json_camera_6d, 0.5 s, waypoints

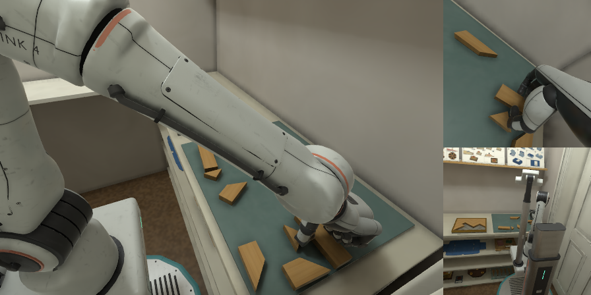R 234 208 491, 0 79 61, 92 -24 32, 21, tips 24 37 155, 24 96 156, 9 62 105, -14 57 94, -30 56 84. Base. Camera 1326, 0 -79 -61
{"arm": {"position": [0.234, 0.208, 0.491], "rotation": [-0.400, -0.558, 0.727, 0.916, -0.242, 0.319], "gripper": 0.021, "thumb": [0.024, 0.037, 0.155], "index": [0.024, 0.096, 0.156], "middle": [0.009, 0.062, 0.105], "ring": [-0.014, 0.057, 0.094], "little": [-0.030, 0.056, 0.084]}, "base": [0.000, 0.000, 0.000]}

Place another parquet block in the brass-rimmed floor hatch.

{"arm": {"position": [0.234, 0.196, 0.482], "rotation": [-0.401, -0.558, 0.727, 0.916, -0.242, 0.319], "gripper": 0.006, "thumb": [0.025, 0.042, 0.153], "index": [0.025, 0.091, 0.154], "middle": [0.009, 0.062, 0.098], "ring": [-0.014, 0.058, 0.087], "little": [-0.030, 0.057, 0.080]}, "base": [0.000, 0.000, 0.000]}
